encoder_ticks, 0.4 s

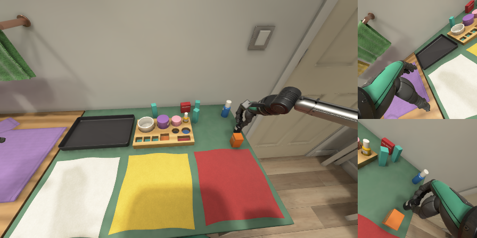R joints 82 77 -86 110 58 -51 44, 532 -327 866, -1 1 -100, 100 1 -1, 13, tips 15 32 124, 24 59 125, 6 61 125, -10 42 57, -22 42 52. L joints 107 125 -83 136 89 -67 11, 330 432 1010, -1 1 -100, -100 0 1, 96, tips 15 12 123, 21 -106 124, 4 -106 125, -13 -107 122, -28 -104 102. Torso joints 228. Base. Head -5 36. Camera 149 -8 1282, 71 -7 -70, -9 -100 1
2985,2921,1066,3299,2706,1468,2551,13,15,32,124,24,59,125,6,61,125,-10,42,57,-22,42,52,3262,3471,1103,3591,3062,1283,2179,96,15,12,123,21,-106,124,4,-106,125,-13,-107,122,-28,-104,102,228,0,0,2048,1991,2458

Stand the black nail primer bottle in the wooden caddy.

3012,2887,1099,3333,2710,1387,2587,0,15,44,121,23,54,124,6,55,123,-11,42,57,-22,42,51,3261,3470,1103,3591,3061,1283,2178,96,15,12,123,21,-106,124,4,-106,125,-13,-107,122,-28,-104,102,228,0,0,2048,1991,2457
